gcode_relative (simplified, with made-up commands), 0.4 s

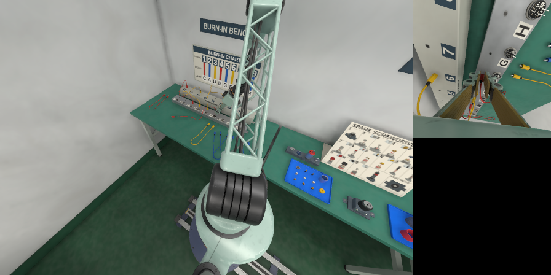R 468 -674 865, 48 5 -88, -14 99 -2, 12. Base. Camera 23 147 1648, 36 -52 -78, -82 -57 0

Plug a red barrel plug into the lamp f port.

G91 G1 X0.0 Y0.0 Z0.0 A0.0 B0.1 C0.0 S25.6
